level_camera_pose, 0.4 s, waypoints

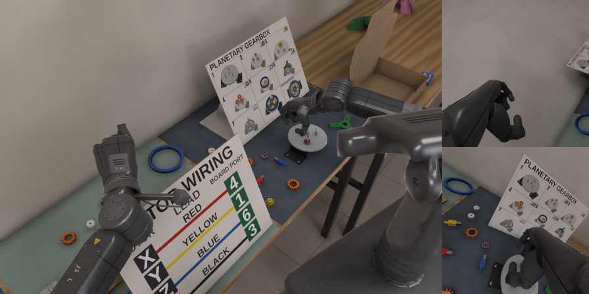R 218 840 892, -7 100 -2, -59 -2 81, 19, tips 17 23 107, 17 70 108, 6 44 74, -10 41 66, -21 39 59. L -211 613 578, -27 67 69, 11 74 -67, 19, tips 16 -23 106, 17 -71 108, 6 -43 74, -10 -40 66, -21 -39 60. Base. Camera 958, 0 72 70, 100 0 0
R555710473493600498441498581019t500500500i500500500m500500500r500500500l500500500 L447653395473567569511574433019t500500500i500500500m500500500r500500500l500500500 B500500500

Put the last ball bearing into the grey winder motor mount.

R537716471495600498442498582019m500499500l500500499 L447653395473567569512574433020t500501501m500500499r501500501l500501500
